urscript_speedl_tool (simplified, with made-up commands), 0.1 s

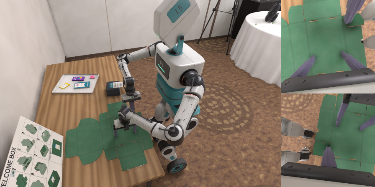R -59 909 839, 7 97 -23, -95 0 -30, 0. L -106 936 687, -6 98 18, 95 0 31, 115. Base. Camera 953, 0 65 76, 100 0 0

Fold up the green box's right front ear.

right: speedl(in_tool([-0.200, 0.082, -0.050, 0.01, -0.28, 0.01]), a=5)
right: rq_move(255)
left: speedl(in_tool([0.000, 0.000, 0.000, 0.00, 0.00, 0.00]), a=5)
left: rq_move(26)
set_base([0.000, 0.000, 0.00])
